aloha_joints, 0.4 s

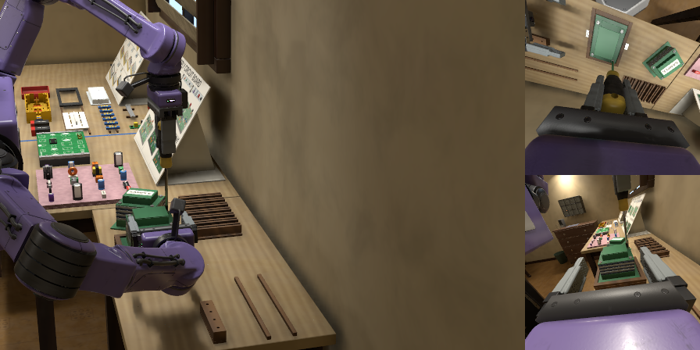R joints 82 76 68 122 22 -52 68, 379 -99 922, 2 100 0, 100 -2 0, 94. L joints 157 10 43 103 -2 -79 77, 424 41 1034, 0 0 -100, -9 100 0, 32. Torso joints 677. Base. Camera 120 -1618 1591, 28 90 -35, 96 -29 2
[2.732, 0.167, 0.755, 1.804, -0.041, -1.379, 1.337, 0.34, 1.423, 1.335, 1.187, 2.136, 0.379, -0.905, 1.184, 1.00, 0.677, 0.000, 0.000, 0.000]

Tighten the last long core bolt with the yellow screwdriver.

[2.590, 0.291, 0.910, 1.807, -0.206, -1.482, 0.825, 0.00, 1.424, 1.335, 1.188, 2.137, 0.378, -0.903, 1.186, 1.00, 0.676, 0.000, 0.000, 0.000]
